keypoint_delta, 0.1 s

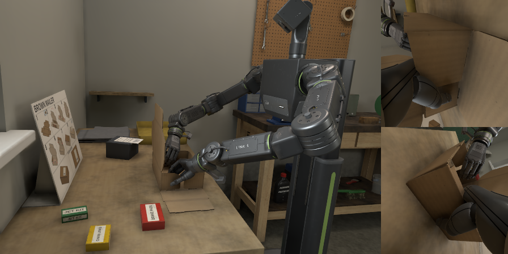R -71 401 1113, -37 92 -15, 24 -6 -97, 4, tips 14 34 103, 17 50 104, 4 51 104, -10 52 102, -23 52 92. L -37 395 893, -72 67 -18, 20 -5 -98, 0, tips 9 -32 104, 17 -44 105, 4 -43 105, -10 -42 101, -23 -41 92. Base. Camera 1221, 1 21 98, 100 -5 0

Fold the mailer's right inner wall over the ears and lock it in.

R525518507448466474447466484t501517492i500492497m500496498r500497499l500497499 L500503500501500500501500500t504485495i500509496m500505498r500501500l500500500 B500500500
